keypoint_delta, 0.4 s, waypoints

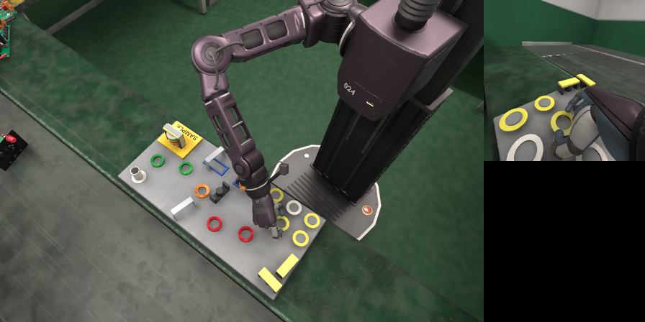R 106 833 269, 54 84 -7, -13 0 -99, 21, tips 13 15 91, 14 62 92, 5 37 54, -8 33 49, -17 34 44. Base. Camera 1617, 0 87 48, 100 0 0

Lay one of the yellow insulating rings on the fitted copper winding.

R473470537500499476494503507t500507498i501492497m500500499r500501498l501500500 B500500500
